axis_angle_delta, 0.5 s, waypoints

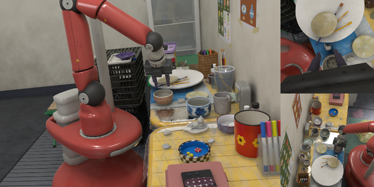R 243 261 576, -22 33 -92, 83 56 0, 43. Camera 1093 -564 1010, -72 59 -37, 66 74 -12

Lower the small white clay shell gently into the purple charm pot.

position: -1.2 1.9 -5.2; rotation: -0.62 -0.42 -0.67 5.7
